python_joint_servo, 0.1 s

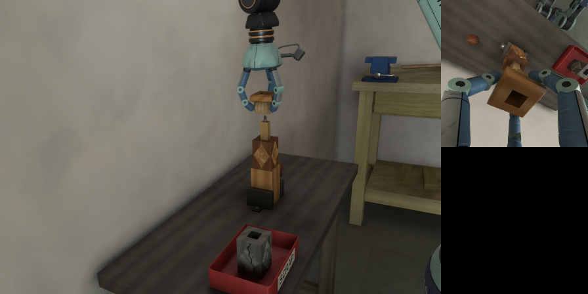R joints 31 11 90 5 71 -111, 398 -240 269, -4 -1 -100, 21 98 -2, 50, tips 0 -33 146, 29 17 146, -28 16 146. Torso joints 168. Camera 233 638 469, 29 -90 -33, -95 -29 -5
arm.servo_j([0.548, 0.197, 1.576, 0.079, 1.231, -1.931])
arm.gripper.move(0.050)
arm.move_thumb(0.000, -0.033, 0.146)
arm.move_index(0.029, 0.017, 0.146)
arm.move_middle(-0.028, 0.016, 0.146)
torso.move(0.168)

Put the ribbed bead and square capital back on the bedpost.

arm.servo_j([0.549, 0.198, 1.584, 0.081, 1.222, -1.933])
arm.gripper.move(0.036)
arm.move_thumb(0.000, -0.021, 0.142)
arm.move_index(0.012, 0.007, 0.140)
arm.move_middle(-0.012, 0.007, 0.140)
